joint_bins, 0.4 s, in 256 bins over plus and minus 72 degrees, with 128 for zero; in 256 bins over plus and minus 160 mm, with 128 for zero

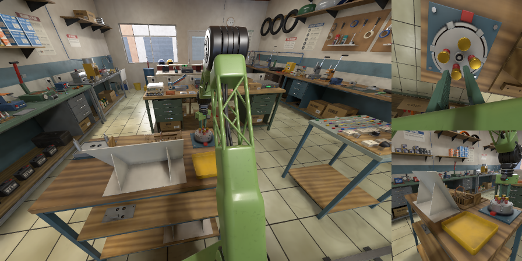R joints 16 33 100 0 47 149, 811 -213 96, 0 0 -100, -26 97 0, 28. Torso joints 540. Base. Head -22 32. Camera 23 162 623, 78 -31 -54, -37 -93 0

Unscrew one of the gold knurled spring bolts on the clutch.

129 128 128 130 127 165 68 128 128 128 128 128 128
